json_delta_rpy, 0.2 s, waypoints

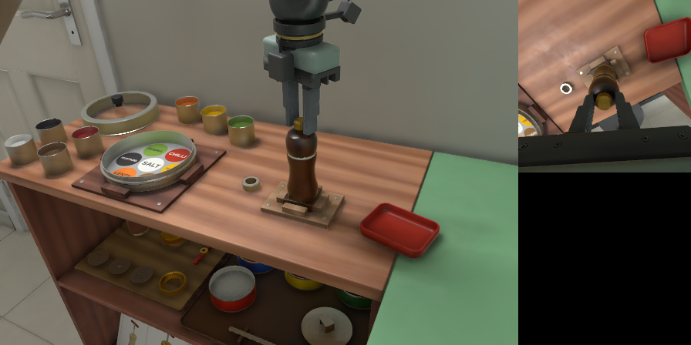R 567 -170 162, 0 0 -100, -43 -90 0, 29. Camera 23 -405 462, 72 42 -55, 46 -88 -7

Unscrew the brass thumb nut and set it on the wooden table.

{"arm": {"rotation": {"roll": 0.0, "pitch": 0.0, "yaw": -26.5}}}
